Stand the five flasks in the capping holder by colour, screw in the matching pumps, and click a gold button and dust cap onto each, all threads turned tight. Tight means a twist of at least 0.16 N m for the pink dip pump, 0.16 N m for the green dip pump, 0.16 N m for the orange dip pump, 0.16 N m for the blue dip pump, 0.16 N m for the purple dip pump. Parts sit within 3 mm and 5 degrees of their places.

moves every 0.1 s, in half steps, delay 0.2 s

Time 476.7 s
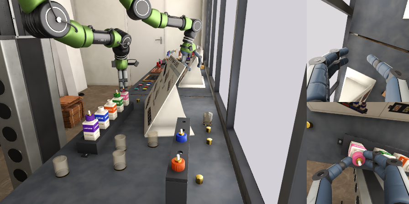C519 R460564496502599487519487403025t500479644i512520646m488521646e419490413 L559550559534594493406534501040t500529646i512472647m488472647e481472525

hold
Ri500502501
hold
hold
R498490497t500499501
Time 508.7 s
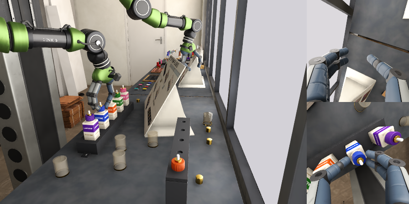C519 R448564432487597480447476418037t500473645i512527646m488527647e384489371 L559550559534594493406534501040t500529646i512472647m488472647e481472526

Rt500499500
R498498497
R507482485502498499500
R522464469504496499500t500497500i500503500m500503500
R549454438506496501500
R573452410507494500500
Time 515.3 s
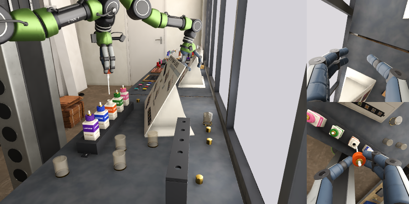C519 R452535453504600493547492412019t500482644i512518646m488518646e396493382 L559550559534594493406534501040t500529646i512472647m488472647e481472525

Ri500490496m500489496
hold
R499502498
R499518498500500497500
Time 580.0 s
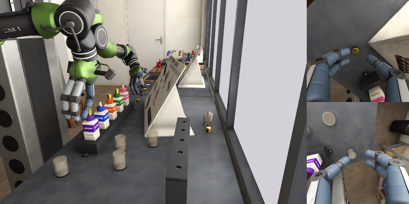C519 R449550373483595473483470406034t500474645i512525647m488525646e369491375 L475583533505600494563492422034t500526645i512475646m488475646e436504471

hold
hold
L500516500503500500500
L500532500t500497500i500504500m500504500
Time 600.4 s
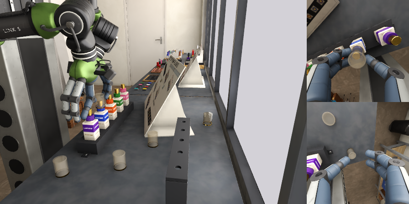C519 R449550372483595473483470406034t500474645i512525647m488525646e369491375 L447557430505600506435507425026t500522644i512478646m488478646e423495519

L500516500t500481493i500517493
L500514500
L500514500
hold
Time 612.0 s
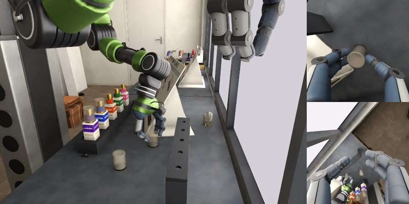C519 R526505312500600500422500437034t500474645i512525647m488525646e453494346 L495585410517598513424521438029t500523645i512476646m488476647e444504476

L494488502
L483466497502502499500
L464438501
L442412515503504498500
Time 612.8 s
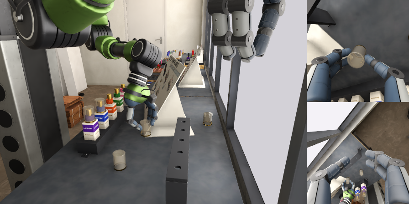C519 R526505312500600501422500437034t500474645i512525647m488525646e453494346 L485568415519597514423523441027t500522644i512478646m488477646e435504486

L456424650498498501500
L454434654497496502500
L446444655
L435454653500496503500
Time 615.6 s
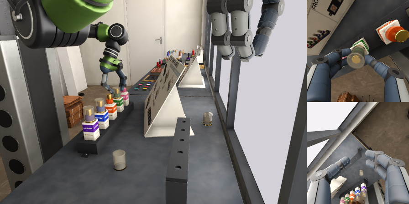C519 R526505312500600500422500437034t500474645i512525647m488525646e453493346 L456560473513599511424517438027t500521644i512478646m488477646e379482488

L500506503t500490497i500509498m500510498
L500502503t500500501i500501500m500501500
L500500503t500502500i500499500m500499500
L500498500t500502500i500498500m500498500
L505482494499492498500t500503500i500497500m500497500
L514460485496482495500t500499500i500500499m500501500
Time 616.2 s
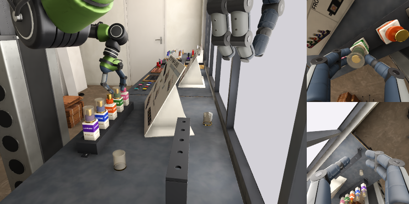C519 R526505312500600500422500437034t500474645i512525647m488525646e453494346 L456560473513599511424517438032t500524644i512475646m488474647e379482488

L537434469494470492500t500509500i500492500m500492500
L560414449492460489500t500510501i500491501m500491500
L582404436491454487500t500510501i500491501m500492500
L597400430489452485500
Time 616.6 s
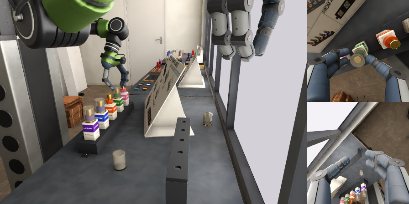C519 R526505312500600500422500437034t500474645i512525647m488525646e454493346 L461551469515598511434518427044t500531645i512470646m488468647e380483494

L608402432488454487500t500503500
L616404436486458488500
L623408441486462491500t500501500
L629414446487468492500
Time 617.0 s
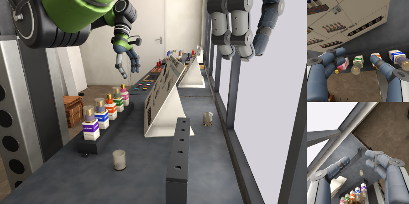C519 R526505312500600500422500437034t500474645i512525647m488525646e453493346 L481532456520598509460516410054t500536645i512465647m488465647e396492497

L636424456489474495500
L644434467490480497500
L654452480492488499500
L658474490493496500500
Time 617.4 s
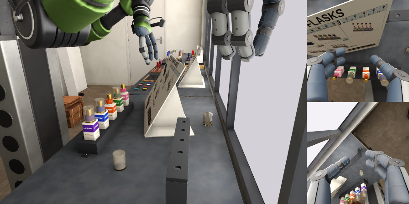C519 R526505312500600500422500437034t500474645i512525647m488525646e453493346 L505520448521598506474511404054t500537645i512465647m488465647e421503487

L657508502494506502500
L651540512496514505500
L634574519497522507500
L617602522500530507500
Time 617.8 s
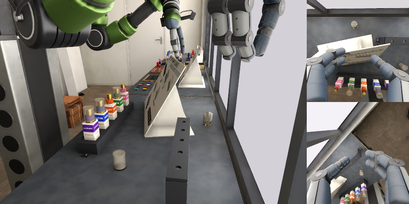C519 R526505312500600500422500437034t500474645i512525647m488525646e453494346 L528521447519598503472508404054t500537645i512465647m488465647e447504479

L594626521501536509500
L577642518504542509500
L558654512507546510500
L546658509510550510500
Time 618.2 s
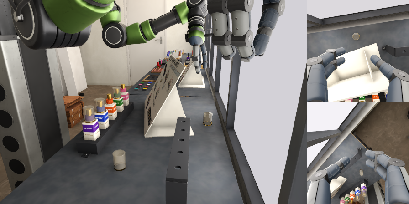C519 R526505312500600500422500437034t500474645i512525647m488525646e453494346 L548543451513599500451506413054t500537645i512465647m488465647e463501478

L531654505510548510500
L520642503510546510500
L510614503509538509500
L504584502506528505500
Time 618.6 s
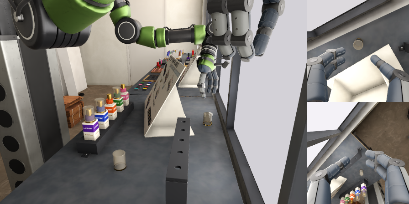C519 R526505312500600500422500437034t500474645i512525647m488525646e453494346 L553566452507600502431507428054t500537645i512465647m488465647e476497476

L498548501504516502500
hold
hold
hold
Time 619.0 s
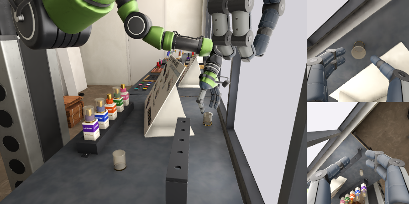C519 R526505312500600500422500437034t500474645i512525647m488525646e453494346 L554577452505600505423507437054t500537645i512465647m488465647e483493474

hold
hold
L500516500
L500534500499502498500t500496500i500504500m500504500
L500546500t500488500i500512500m500512500
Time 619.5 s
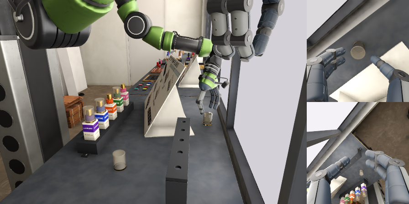C519 R526505312500600500422500437034t500474645i512525647m488525646e453494346 L554577452505600505423507437054t500537645i512465647m488465647e483493474

L498544501t500488500i500512500m500512500
L497528502t500489500i500511500m500512500
Lt500494499i500505499m500505499
Lt500487496i500510497m500510497
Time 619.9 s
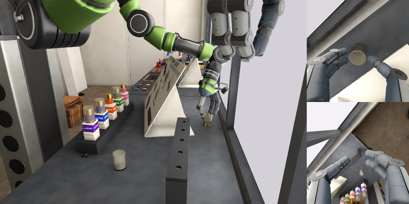C519 R526505312500600500422500437034t500474645i512525647m488525646e453494346 L554584452506600504422507438034t500526645i512475647m488475647e487491473

L496502501t500479491i500516494m500516494
Lt500478491i500517494m500517494
L498500501i500517495m500518494
Li500517494
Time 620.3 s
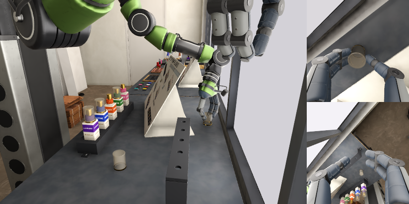C519 R526505312500600500422500437034t500474645i512525647m488525646e453494346 L554585451506600504422507438026t500521644i512478646m488478646e487491473

L499486498m500518494
L497464492
L492436471
L483414443502500499500
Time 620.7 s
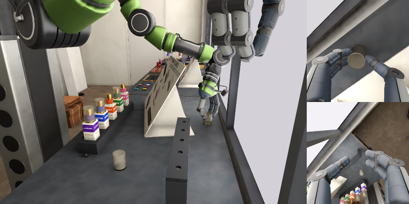C519 R526505312500600500422500437034t500474645i512525647m488525646e453494346 L554582451506600504422507438026t500522644i512478646m488478646e486492473

L473404411
L462406386
L452412372501500502500
L443420366
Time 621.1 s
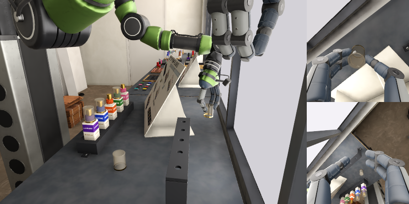C519 R526505312500600500422500437034t500474645i512525647m488525646e453494346 L551569439507600505422508438026t500522644i512479646m488478646e479495470

L430426368501500502500
L415430376
L396434393500500503500
L376440417
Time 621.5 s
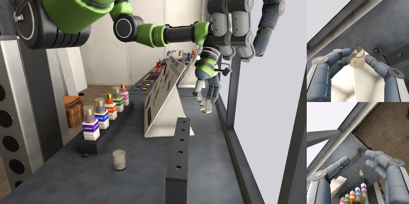C519 R526505312500600500422500437034t500474645i512525647m488525646e453494346 L540556416506600507422509438026t500522644i512479646m488478646e473496464

L359450451498500504500
L346460488498500504500
L343470522
L344478551498498504500
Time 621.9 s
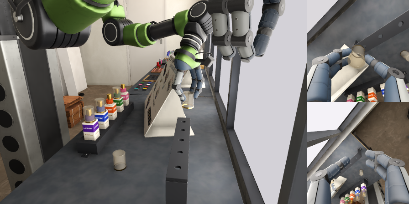C519 R526505312500600501422500437034t500474645i512525647m488525646e453494346 L515546406505600506422508438026t500522644i512479646m488478646e460501465

L351486573
L356492587
L363498597
L366500602498500501500
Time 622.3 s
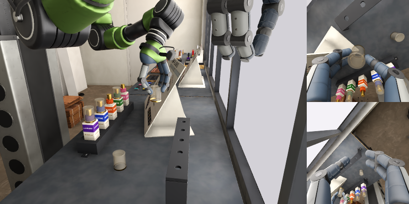C519 R526505312500600501422500437034t500474645i512525647m488525646e453494346 L490544417504600505423506437026t500522644i512479646m488478646e441505480

L371504608
L373506611497500500500
L380510611499500498500
L387510606
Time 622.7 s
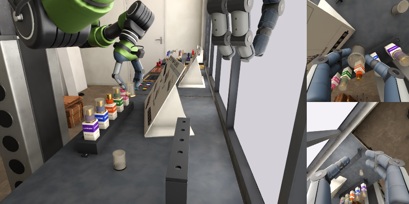C519 R526505312500600501422500437034t500474645i512525647m488525646e453493346 L471544433504600504423506437026t500522644i512479646m488478646e419501499

L405512591500500497500
L428512572
L454512548500500497500
hold
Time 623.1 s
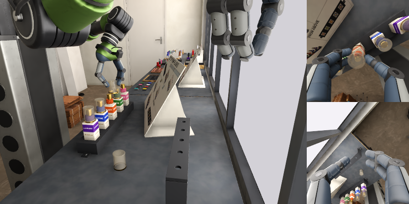C519 R526505312500600500422500437034t500474645i512525647m488525646e453493346 L454546449505600504423507437026t500522644i512479646m488478646e401490516

L490502510
hold
hold
hold
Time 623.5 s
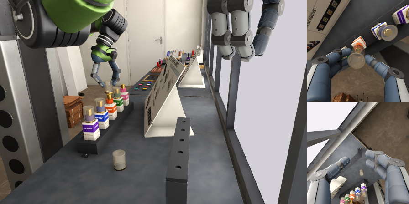C519 R526505312500600500422500437034t500474645i512525647m488525646e453493346 L452547452506600504423507437026t500522644i512479646m488478646e398486518

L497518502499500498500
L497538502498500497500
L498552501
L498554501
L498544501
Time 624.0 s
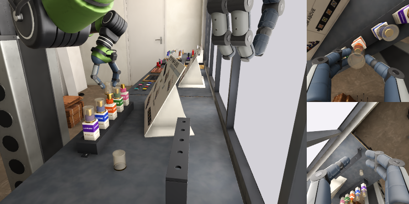C519 R526505312500600500422500437034t500474645i512525647m488525646e453493346 L451551452507600503423507437026t500522644i512479646m488478646e398486519

L498534501
L498526501
L498520501
L497516500t500480493m500519493
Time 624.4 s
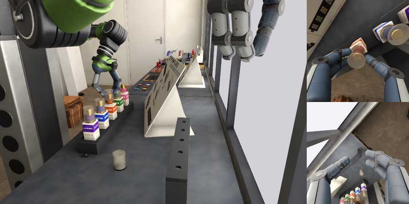C519 R526505312500600500422500437034t500474645i512525647m488525646e453493346 L452558452507600503423508437027t500522644i512478646m488477646e398487518

L497516502
L498512501
hold
hold
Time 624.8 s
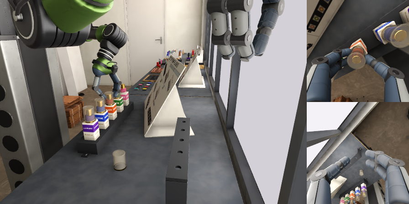C519 R526505312500600500422500437034t500474645i512525647m488525646e453493346 L451560452507600503423508437027t500522644i512478646m488477646e398487518

L498504501t500485495i500513496m500515495
L498500501t500495499i500505499m500505499
Lt500501500i500499500m500499500
L498496501t500502500i500498500m500498500
L500476497502496499500t500503500i500497500m500497500
L506452488503492500500t500500499i500500499m500501500
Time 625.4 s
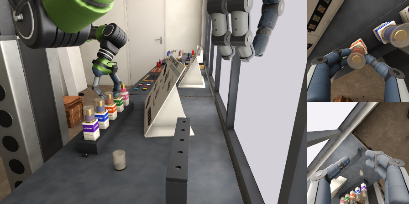C519 R526505312500600500422500437034t500474645i512525647m488525646e453493346 L452560452507600503423507437031t500524644i512476646m488475646e399487518

L521432460504484505500t500505500i500495500m500496500
L536430430505478506500t500510501i500490501m500490500
L548452392506472508500t500510501
L549482363505468511500t500507501m500494500
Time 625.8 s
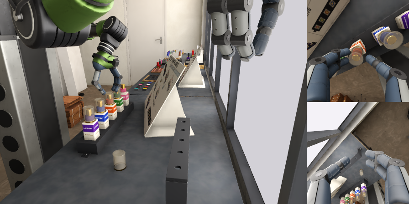C519 R526505312500600500422500437034t500474645i512525647m488525646e453493346 L455551446505600505428508431041t500529644i512472646m488471646e404490517

L545514347505466511500i500497500
L537534343503464510500
L528550344501464509500t500501500
L523560348501464509500
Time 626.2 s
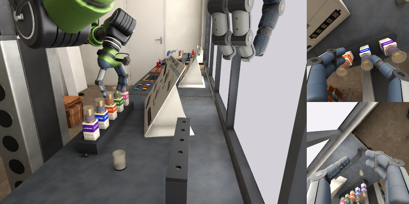C519 R526505312500600500422500437034t500474645i512525647m488525646e453493346 L462551422498600510442507419053t500536645i512465647m488465646e425501502

L523568350501462509500
L525574356501462509500
L527578367502462506500
L528578381502464506500
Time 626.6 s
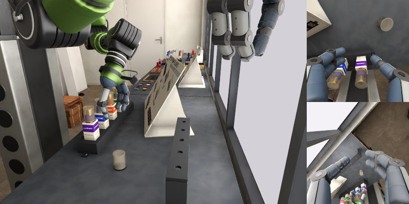C519 R526505312500600500422500437034t500474645i512525647m488525646e453494346 L466562397490599511460506409054t500536645i512465647m488465646e438505483

L521570413501470504500
L517558446500478503500
L510538476498486501500
L504520495
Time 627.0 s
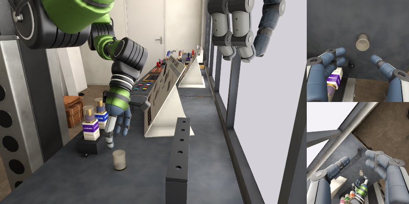C519 R526505311500600500422500437034t500474645i512525647m488525646e453494346 L470573380485598511477507403054t500536645i512465647m488465646e445503468

L500508503
hold
hold
hold
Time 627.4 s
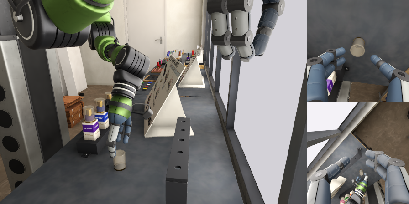C519 R526505312500600500422500437034t500474645i512525647m488525646e453494346 L471576378484598510480506402054t500536645i512465647m488465646e446503467

L500518503
L501538504502502499500t500496500i500504500m500504500
L501550504t500488500i500512500m500512500
L501548504t500488500i500512500
L500532503t500489500i500511500m500511500
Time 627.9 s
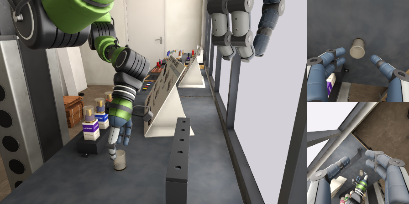C519 R526505312500600500422500437034t500474645i512525647m488525646e453494346 L471581379485598510479507402046t500532645i512469647m488469646e447503466

Lt500494499i500505499m500504499
Lt500487495i500510497m500510497
Lt500480491i500516494m500516494
Lt500479491i500517494m500517494
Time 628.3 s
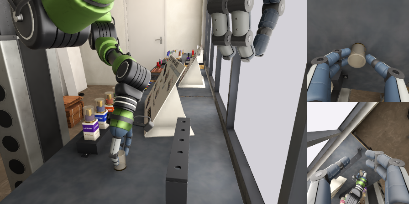C519 R526505312500600500422500437034t500474645i512525647m488525646e453494346 L471585379485598510479507402029t500523645i512477646m488476646e447503464

Lt500480492i500518494m500518494
L501486504497498500500
L502462506496494498500t500481493
L510428517493486497500
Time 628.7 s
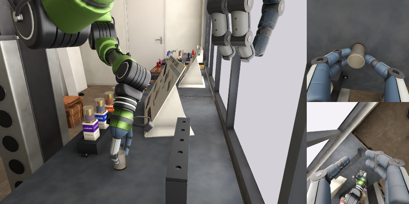C519 R526505312500600500422500437034t500474645i512525647m488525646e453494346 L471585379485598510479507402026t500521644i512478646m488477646e447503465

L525396534489480495500
L541380560485474493500
L553374580483470493500
L561378599484466495500
